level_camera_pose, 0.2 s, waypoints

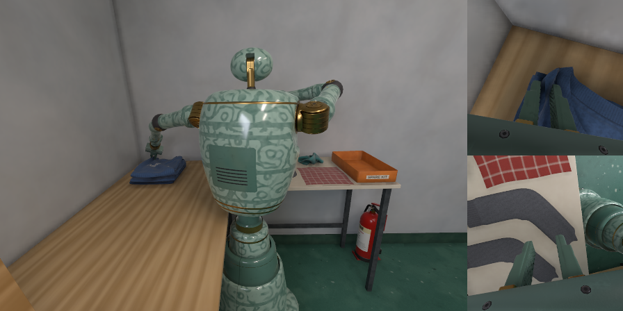R 279 299 1259, 7 99 -12, -3 -12 -99, 30. L -602 483 1523, -37 79 49, 93 33 16, 14. Base. Camera 1357, -1 31 95, 100 4 0
R570575565507599488497488401030 L349621631463579549593533516014 B500500500

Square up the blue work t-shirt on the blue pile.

L348621631463579549593534517019
